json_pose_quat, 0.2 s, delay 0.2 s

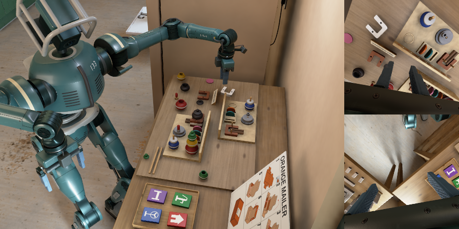R 392 -278 261, 0 0 -100, 0 100 0, 110. L 384 558 178, -1 0 -100, 78 -63 -1, 36. Base. Camera 1112 -556 1088, -52 55 -65, 74 68 -2
{"right": {"position": [0.392, -0.278, 0.261], "rotation": [0.000, 0.000, -1.000, 0.000], "gripper": 0.110}, "left": {"position": [0.384, 0.558, 0.178], "rotation": [0.002, -0.902, -0.431, 0.003], "gripper": 0.036}, "base": [0.000, 0.000, 0.000]}

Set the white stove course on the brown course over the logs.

{"left": {"position": [0.360, 0.617, 0.124], "rotation": [0.002, -0.772, -0.635, 0.002], "gripper": 0.076}}
